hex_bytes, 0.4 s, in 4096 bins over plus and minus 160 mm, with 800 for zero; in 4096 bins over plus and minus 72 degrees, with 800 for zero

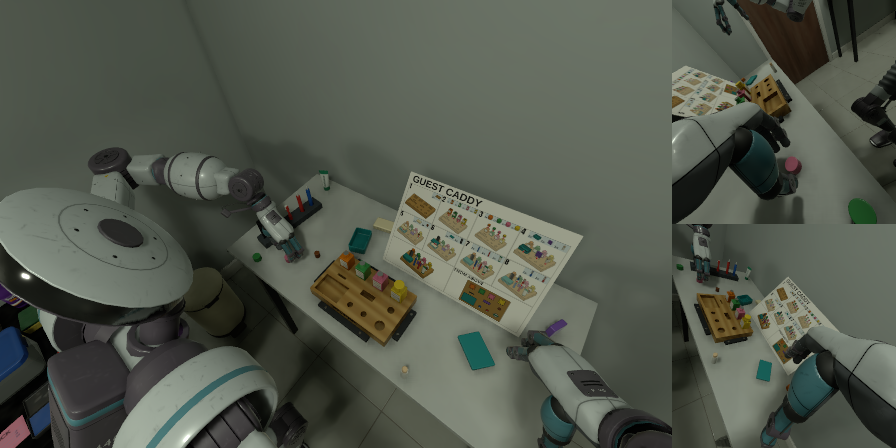R 234 570 107, -1 100 0, 10 0 99, 119, tips 21 -14 152, 30 130 154, 6 130 155. L -271 785 598, 1 100 -1, -76 1 65, 50, tips 22 -23 153, 34 -92 155, 9 -93 154. Camera 1634, -10 74 66, 99 13 0

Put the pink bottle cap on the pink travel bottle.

80180180080080080000080080080080080080080080080082A7F69277ED7FA7FCAB87EF7BF80180084380080182E800
